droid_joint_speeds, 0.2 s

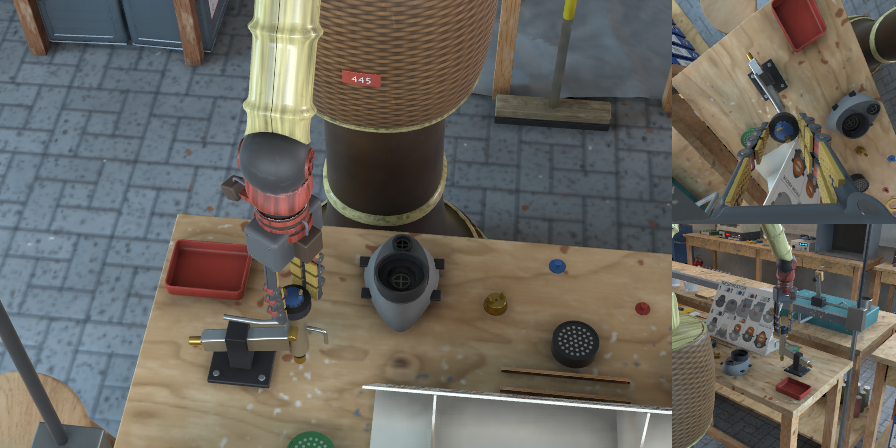R joints 1 29 37 80 0 33 -65, 632 -7 184, 0 0 -100, -90 43 0, 44. Torso joints 430. Camera 1411 260 1405, -59 -15 -79, -21 98 -4

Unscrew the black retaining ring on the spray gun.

[0.00, -0.02, 0.02, 0.02, 0.00, -0.05, -2.07, 0.73, 0.000]
